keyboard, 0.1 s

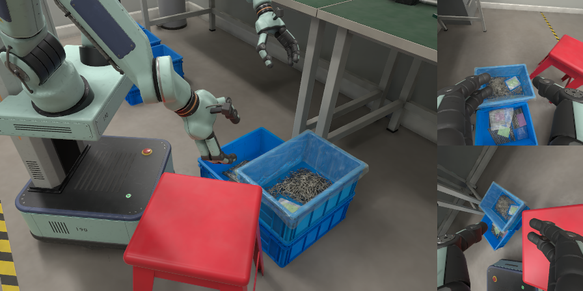R 25 528 677, 52 78 35, -21 51 -83, 83, tips 0 -57 177, 15 48 178, -15 48 178. L 223 524 1121, 31 68 -66, -85 -12 -52, 84, tips 0 57 177, 15 -49 178, -15 -49 178. Camera 1248, 0 63 78, 100 1 0

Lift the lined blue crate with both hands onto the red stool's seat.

R> d15 f4 w10 i1 e2 j3 x9 L> d14 f4 w2 i2 q1 l1 x10 thumb 0 -3 0
